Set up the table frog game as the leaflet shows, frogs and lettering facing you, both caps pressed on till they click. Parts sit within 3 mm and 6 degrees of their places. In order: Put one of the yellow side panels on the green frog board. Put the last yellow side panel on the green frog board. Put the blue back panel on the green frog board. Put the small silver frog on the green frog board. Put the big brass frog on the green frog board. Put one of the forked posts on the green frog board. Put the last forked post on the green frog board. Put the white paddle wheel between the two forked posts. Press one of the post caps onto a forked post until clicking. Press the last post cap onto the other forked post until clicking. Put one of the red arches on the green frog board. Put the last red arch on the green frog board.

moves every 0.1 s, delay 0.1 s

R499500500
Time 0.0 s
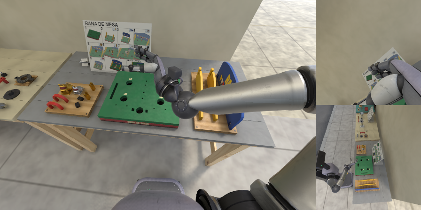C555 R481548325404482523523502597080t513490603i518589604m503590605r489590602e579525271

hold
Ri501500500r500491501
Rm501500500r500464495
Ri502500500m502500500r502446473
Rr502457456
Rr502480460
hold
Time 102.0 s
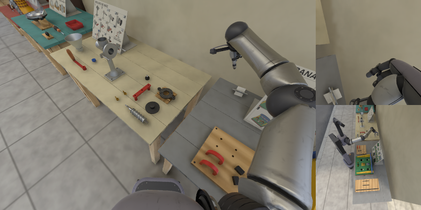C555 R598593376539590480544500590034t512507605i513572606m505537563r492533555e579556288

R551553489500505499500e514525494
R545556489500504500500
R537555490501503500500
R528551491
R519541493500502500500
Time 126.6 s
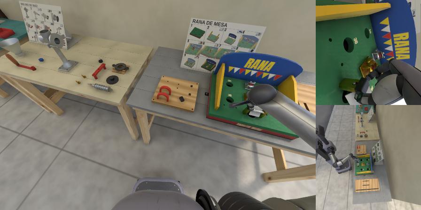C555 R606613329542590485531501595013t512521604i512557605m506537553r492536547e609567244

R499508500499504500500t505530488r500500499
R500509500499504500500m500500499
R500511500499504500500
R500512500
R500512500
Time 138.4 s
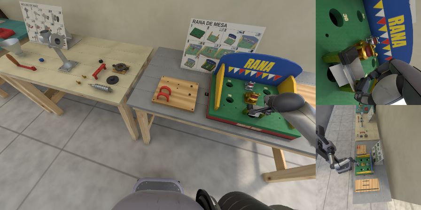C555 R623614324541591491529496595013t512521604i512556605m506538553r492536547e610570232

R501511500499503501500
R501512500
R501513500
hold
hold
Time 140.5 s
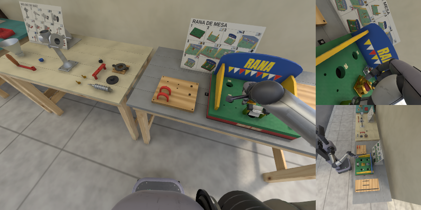C555 R586600333523597511530482594026t512512604i512566605m506537562r492534555e609566241

R428501518510497518500
R429502518509497520500
R429503518507496521500
R429505518505496521500
R429506518504497521500
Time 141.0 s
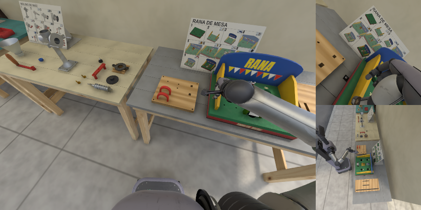C555 R558601340497597523531479593026t512512604i512566605m506537562r492534555e606562255

R429508519502497521500e482498542
R429510519500497521500e479501543
R429512519498496520500e474504545
R429515519496496519500
R431519519495496518500
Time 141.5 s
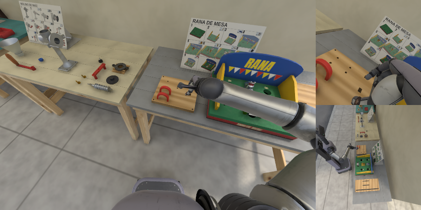C555 R529605348469593521532489594026t512512604i512565605m506537562r492534555e597562272

R434524518495497516500
R446530515495497512500
R459534511
R475532507498499504500
R485526503
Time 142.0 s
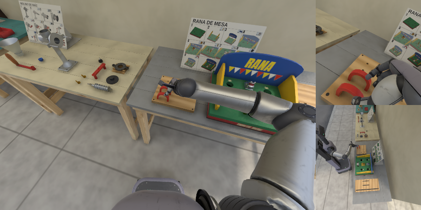C555 R509616353455588514529500596026t512512604i512565605m506537562r492534555e585566285

R492517501
hold
hold
hold
hold
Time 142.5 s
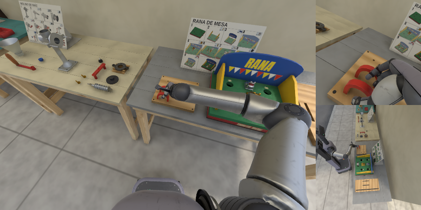C555 R507621354454587514529500596026t512512604i512565605m506537562r492534555e584568287

Rt500504500i500496500
Rt500505500i500495500
Ri500495500
Rt500504500i500495500
Rt500503500i500495500
Rt500503500i500495500
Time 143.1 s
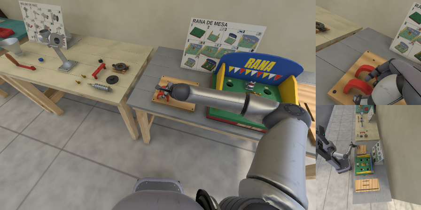C555 R507621354454588514529500596017t512518604i512559605m506537562r492534555e584568287

Rt500503500i500495500
Rt500503500i501495500
Rt500503500i501495500
Rt500503500i501495500
Rt500503500i500495500
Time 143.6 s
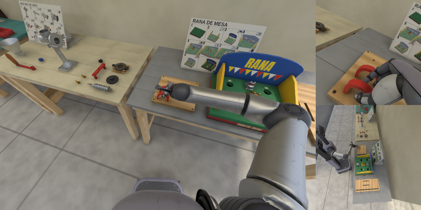C555 R507621354454588514529500596009t513522604i513552605m506537562r492534555e584568287

Rt500504500i500495500
Ri500495500
Rt500499500i500498499
Rt500504499i501494498
Rt501509498i502490496m500500498r500500498
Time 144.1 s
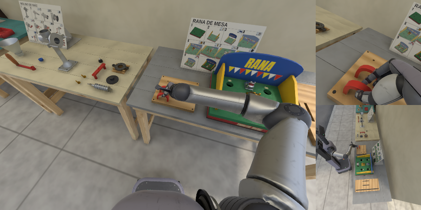C555 R507621354454587514529500596006t513523604i513548606m506537562r492534555e584568287

Rt501513497i502489496m500500497
Rr500500498
R499498499t501512497i502488496m500500497r500500498
R499490499r500500498
R500480499m500500497r500500498e504494497
R504468499r500500498e507490494
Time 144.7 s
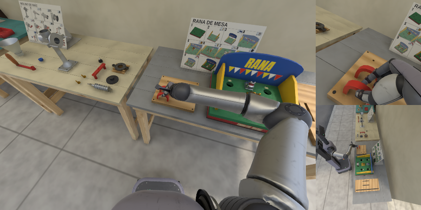C555 R507619354454588514529500596004t513525604i514547606m506537557r492534551e584568286

R511461497
R525457493m500500498r500500498
R540455489
R552457486m500500498r500501498
R559459485
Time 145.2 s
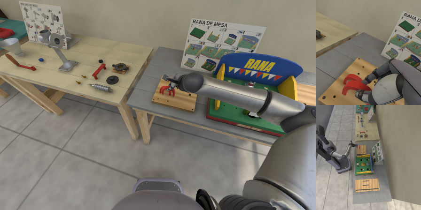C555 R518604351454588514530500595004t513525604i514547606m506537554r492534549e593562278

R562462484
R563465484t502512496m500501499r500501499e530500449
R564468483
R566470483
R567472483
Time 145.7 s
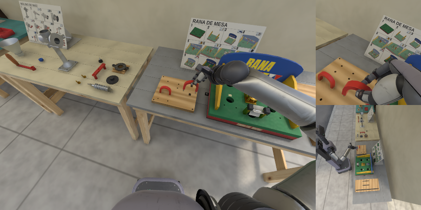C555 R543589346454588514530500596004t513525604i514547606m506538553r492536547e604561258

R568474483
R568476483
R569478483
R569480483
R570482483
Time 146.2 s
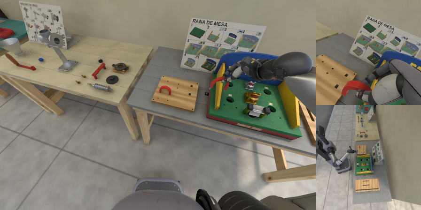C555 R571580340454587514530500596004t513525604i514547606m506538553r492536547e609563242

R570485482
R571488482
R571492482
R572495483
R572501483
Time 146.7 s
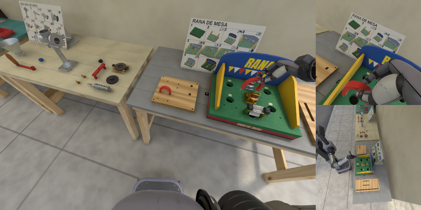C555 R600576333453587514529500596004t513525604i514547606m506538553r492536547e610566235

R571506483
R569514483
R567522483t503511497
R561533485
R554544486
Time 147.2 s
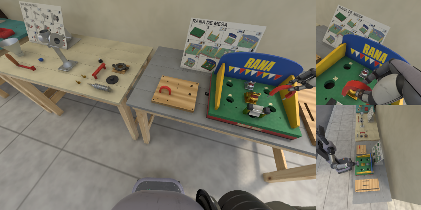C555 R627582327453587514529500596004t514525604i514547606m506538553r492536547e609566235

R543554489
R532559492
R520555494
R511545496
R505529498
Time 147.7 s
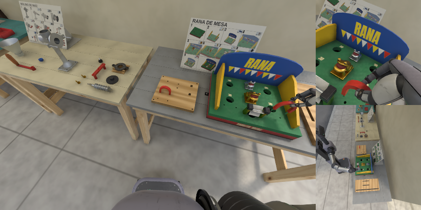C555 R640603324453587514529500596004t514525604i514547606m506538553r492536547e609568237

hold
hold
R499501500
hold
hold
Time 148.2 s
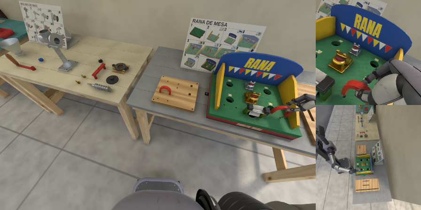C555 R641607324454588514529500596004t514525604i514547606m506538553r492536547e609568237

hold
R499500500500500499500
R499501500501499499500
R499502501501498498500
R499503501502498499500
R498504501
R499505500501499499500
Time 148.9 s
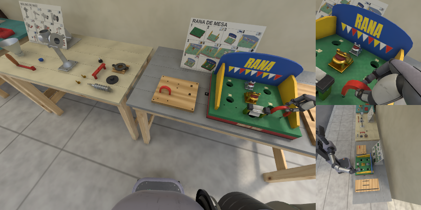C555 R641608324455588515528498596004t514525604i514547606m506538553r492536547e609568237

R499506500
R499507499
R499507500t500511497
R499506500
R499505500500501500500
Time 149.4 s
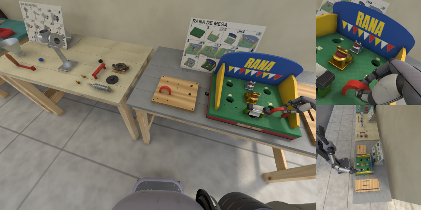C555 R641611324455588515527498596004t514525604i514547606m506538553r492536547e609569238

R498505500
R498505499
R499504499500501500500
R499503499
hold
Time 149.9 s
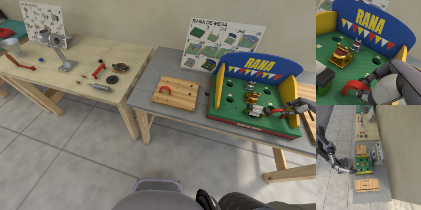C555 R641614324455588515528498596004t514525604i514547606m506538553r492536547e609569237

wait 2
Rt500506499i500493498
R499499500t500499500i500499500
R499498500t500498500i500501500
R499496500t500497500i500502500
R501486499t500497500i500504500
R501476499t500493500i500512499m500500502r500499502
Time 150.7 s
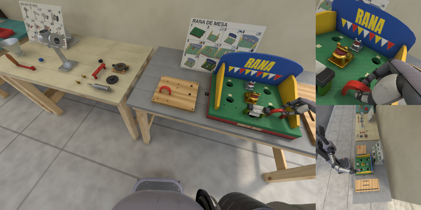C555 R641613324455588515528498596009t513522604i514549606m506538553r492536547e609569237

R493470501i499511499m500498504r500499504
R480470506t499498500m500500504r500498505
R462476512m499500505r500499505
R446481517m499500505r500499504
R435486521m500500505
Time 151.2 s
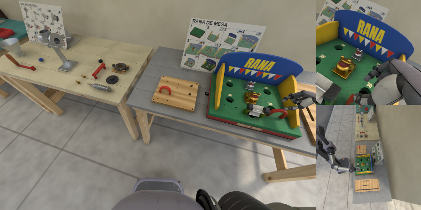C555 R632603327455588515529498596018t513518604i513560605m505537559r492534554e609569233

R430490522m500500502r500500502
R428493523500500501500m500500502
R428495523m500500501
R428498523
R427499523
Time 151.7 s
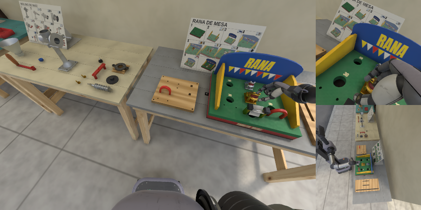C555 R605600336455588515529498596017t513518604i513561605m505537562r492534556e610569233

R427500523
R427501523
R428502523
R428503522499500501500e496493536
R428504523e493494540
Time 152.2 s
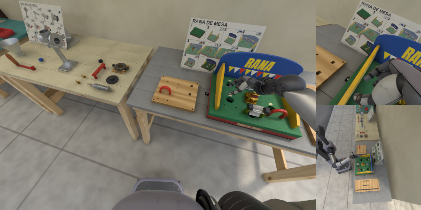C555 R577601345455588515529499596017t513518604i513561605m505537562r492534556e609566243

R428504523e490497545
R427505523e486494547
R427507522e483494548
R428508522e478496551
R429509522
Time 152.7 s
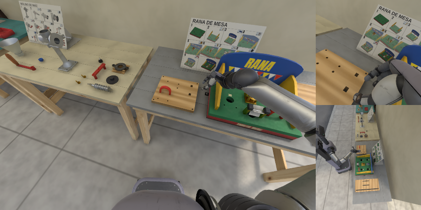C555 R548603354454588514529500596017t513518604i513561605m505537562r492534556e603564262

R429511523
R429513522
R430517522
R434521520e457508547
R446527516500501501500e464514536
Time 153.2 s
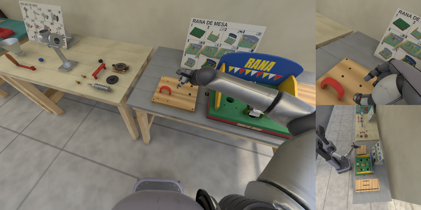C555 R521609362454588514529500596017t513518604i513561605m505537562r492534556e589564282

R460531512
R474530507
R485526503
R492517501
hold
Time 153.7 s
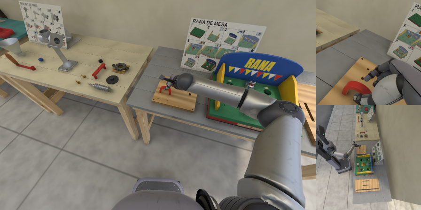C555 R510620366454587514529500596017t513518604i513561605m505537562r492534556e581569289

hold
hold
hold
Rt500504500i500496500
Rt500505500
Ri500495500
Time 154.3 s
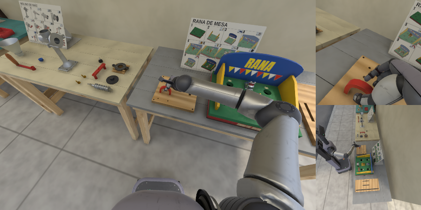C555 R510621366454587514530500596015t513520604i513559605m505537562r492534556e580569289

Rt500504500i500495500
Rt500504500i500495500
Ri500495500
Rt500504500i501495500
Rt500504500i501495500
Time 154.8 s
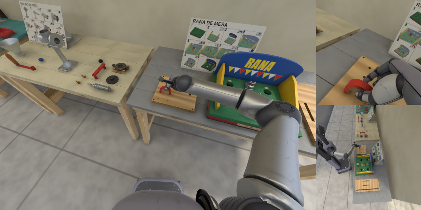C555 R510621366454587514530500596006t513526604i513552605m505537562r492534556e581569289

Rt500502500i500499500
Rt500504499i500495499
Rt500508497i501491496m500500497r500500498
Rt501511496i502487495
Rt501511496r500500497
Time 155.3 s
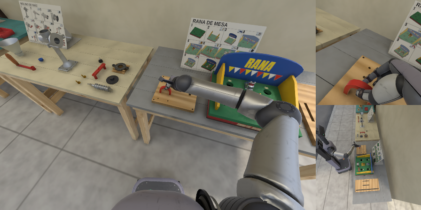C555 R510621366454587514530500596003t513527604i513549605m505537560r492534554e581569289

Rt501512496m500500497
R499497499r500500498
R499490499m500500497r500500498
R500480499
R503470498m500500497r500500498
R509462496
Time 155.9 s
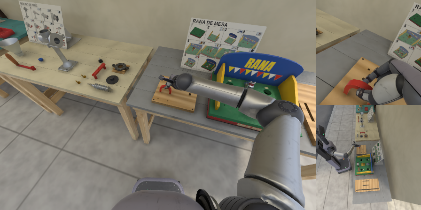C555 R510617366454587514530500596003t513528604i513549605m506537556r492534551e581567288

R523458491m500500498r500500498
R538458486e529484473
R551461481m500501498r500501498e536490464
R558465479
R561470477
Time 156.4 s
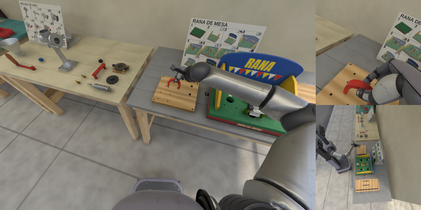C555 R525602361454587514530500595003t513528604i513549605m506538553r492535548e592562278

R563473477
R564477476t502512496r499501499
R566479476
R566483476
R567487476499500499500
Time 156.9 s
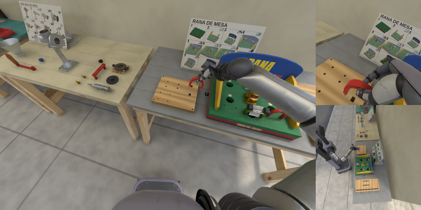C555 R551593352454587514530500596003t513528604i513549605m506538553r491536547e604561259

R567492476
R568496476
R567504476
R566512476
R559526479
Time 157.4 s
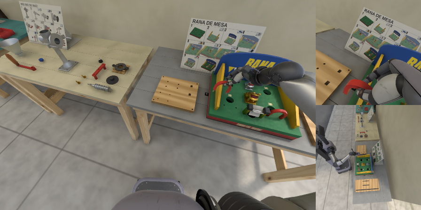C555 R578592343454588514530501596003t513528604i513549605m506538553r491536547e609565242

R550537482
R534541487
R520537492
R509525496
R503514498
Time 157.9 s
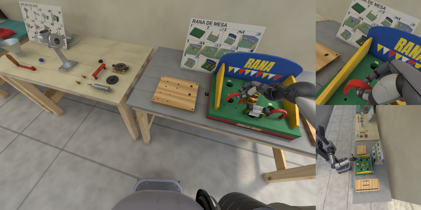C555 R592606338454588514530501596003t513528604i513549605m506538553r491536547e609568235

hold
hold
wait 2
R499500500
R499501501
R499503501
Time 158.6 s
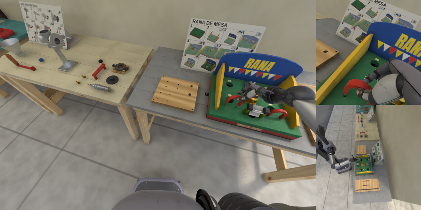C555 R593608338454588514530501595003t513528604i513549605m506538553r491536547e610569235

R499504501
R499504500
R499505500
R499506500
R499507500
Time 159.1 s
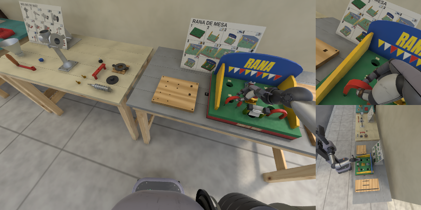C555 R593610339454588514530501595003t513528604i513549605m506538553r491536547e610569235

R499507500
R499506500
R499505500
R499505499500501500500
R499505499
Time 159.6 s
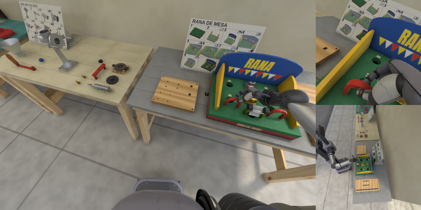C555 R593613339454588514530501595003t513528604i513549605m506538553r491536547e610569235

R499505499
R499504500
hold
hold
hold
Rt501506498i501494498
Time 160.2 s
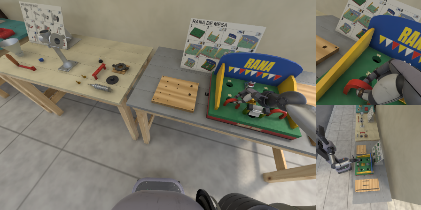C555 R593614339454588514531501595003t513528604i513549605m506538553r491536547e610569236

R499499500t499500500i500499500
R499498500t500499500i500502500
R499496500t500498500i500503500
R501486499t500497500i500504500
R505474497t500492500i499509500m500500502r500499502
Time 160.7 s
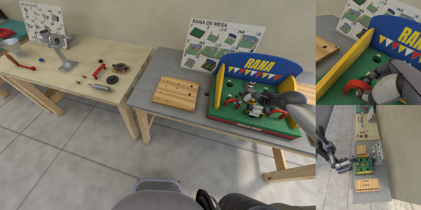C555 R593613338454588514531501595007t513525604i513552605m506538553r491536547e610569235

R512465489t500484500i500516500m500499505r500499504
R519462478t500485500i500516500m500500505r500500505
R526466463i500511500m500500505r501499505
R531472450m500500505r501499504e497507457
R534478442r500499503
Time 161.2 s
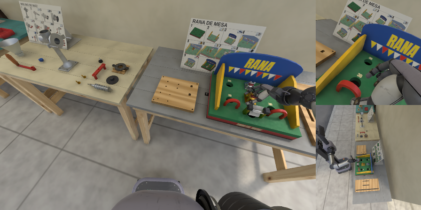C555 R601600329454588514531500595032t513509604i513570605m506537560r492534553e609570226

R535482438m500499503r500500502
R536484436
R536486436
R536488435
R536489435499500500500
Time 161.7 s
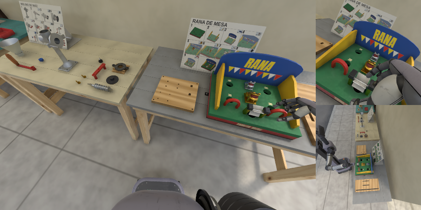C555 R616594304455588514531500595033t513508604i513571605m506536563r492534555e605574208

R536489436
R535489438
R530490447
R523491458
R514493474
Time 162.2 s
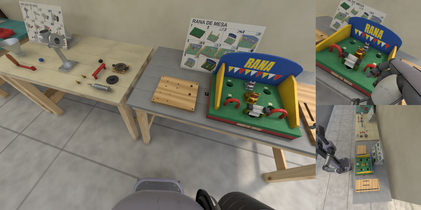C555 R629590281455588514531501595033t513508604i513571605m506536563r492534555e600577198

hold
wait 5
R499500501
hold
R499500502
hold
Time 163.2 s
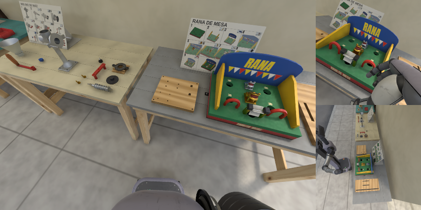C555 R631589278454588514531501595033t513508604i513571605m506536563r492534555e600577197

hold
hold
hold
hold
hold
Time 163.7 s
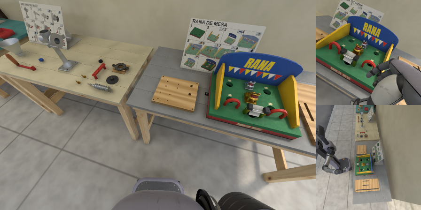C555 R631589278454588514531501595033t513508604i513571605m506536563r492534555e600577197

hold
hold
hold
hold
hold
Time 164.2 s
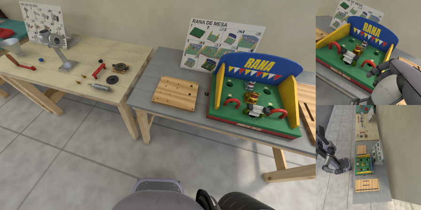C555 R631589278454588514531501595033t513508604i513571605m506536563r492534555e600577197

done
